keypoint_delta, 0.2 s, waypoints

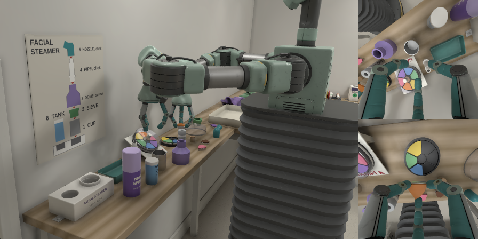R 23 397 1312, 0 100 0, 87 0 49, 38, tips 0 -26 147, 24 14 146, -24 14 146. L -91 333 1070, 0 100 0, -44 0 -90, 48, tips 0 32 146, 28 -16 146, -27 -16 146. Base. Camera 502, 1 28 96, 100 -4 0

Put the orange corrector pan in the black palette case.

R486500516524501494475501507t500506498i496496498m504496498 L500500500498500496502500504t500500500i500500500m501501500 B500500500
